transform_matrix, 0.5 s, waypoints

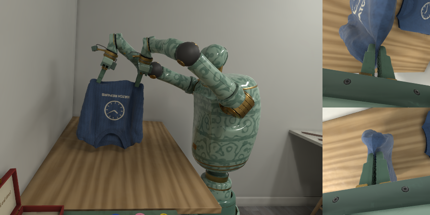R 672 -70 1180, 34 0 -94, -1 -100 0, 3. L 484 -65 1180, 19 -29 -94, -1 -96 30, 7. Base. Camera 614 1196 1319, -20 -96 -19, -98 19 11
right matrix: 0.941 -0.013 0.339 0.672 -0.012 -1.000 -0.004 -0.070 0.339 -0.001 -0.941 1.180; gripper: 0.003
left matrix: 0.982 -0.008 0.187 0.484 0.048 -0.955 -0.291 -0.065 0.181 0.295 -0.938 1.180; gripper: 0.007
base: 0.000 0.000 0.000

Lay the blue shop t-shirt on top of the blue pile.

right matrix: 0.940 -0.011 0.340 0.672 -0.011 -1.000 -0.003 -0.070 0.340 -0.001 -0.940 1.180; gripper: 0.000
left matrix: 0.982 -0.007 0.187 0.483 0.049 -0.955 -0.292 -0.064 0.181 0.296 -0.938 1.181; gripper: 0.004
base: 0.014 -0.037 0.000
